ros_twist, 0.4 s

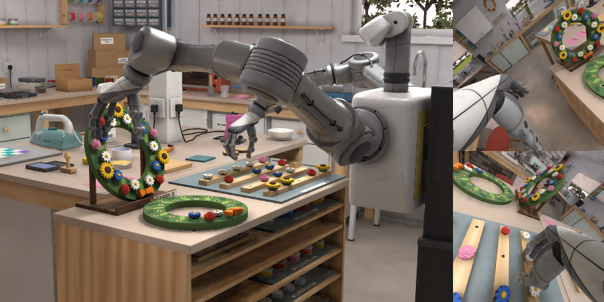R 705 -324 954, 0 0 -100, 54 84 0, 38, tips 14 24 134, 26 78 136, 6 78 135, -11 44 71. L 523 497 1152, 0 0 -100, -100 0 0, 104, tips 9 10 133, 25 -112 135, 6 -113 135, -11 -113 131. Base. Camera -546 1704 1421, 53 -82 -19, -84 -54 1

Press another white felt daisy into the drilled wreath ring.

right_twist: {linear: {x: 0.077, y: -0.227, z: -0.007}, angular: {x: 0.00, y: -0.01, z: -0.03}}
right_gripper: {position: 0.038}
right_thumb: {thumb_x: 0.000, thumb_y: 0.000, thumb_z: 0.000}
right_index: {index_x: 0.000, index_y: 0.000, index_z: 0.000}
right_middle: {middle_x: 0.000, middle_y: 0.000, middle_z: 0.000}
right_ring: {ring_x: 0.000, ring_y: 0.000, ring_z: 0.000}
left_twist: {linear: {x: 0.000, y: -0.001, z: 0.000}, angular: {x: 0.00, y: 0.00, z: 0.00}}
left_gripper: {position: 0.104}
left_thumb: {thumb_x: 0.000, thumb_y: 0.000, thumb_z: 0.000}
left_index: {index_x: 0.000, index_y: 0.000, index_z: 0.000}
left_middle: {middle_x: 0.000, middle_y: 0.000, middle_z: 0.000}
left_ring: {ring_x: 0.000, ring_y: 0.000, ring_z: 0.000}
cmd_vel: {linear: {x: 0.000, y: 0.000}, angular: {z: 0.000}}
